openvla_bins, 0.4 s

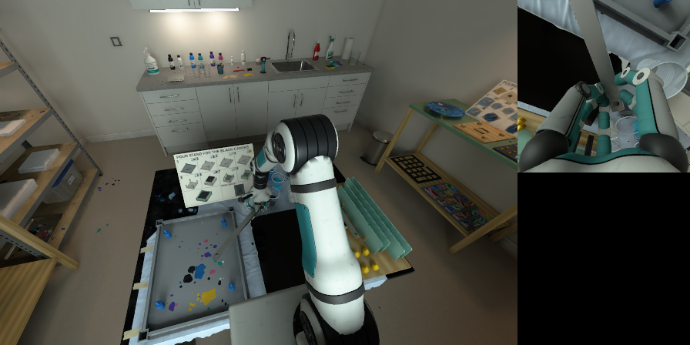R 3 171 928, -2 79 61, 29 -58 76, 18, tips 0 -8 147, 32 -5 145, 23 23 144, -6 9 148, -5 0 145. Base. Camera 914, 0 -72 -70

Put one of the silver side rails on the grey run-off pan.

89 126 133 126 89 90 26 128 128 128 128 128 128 128 128 128 128 128 128 128 128 128 128 128 128
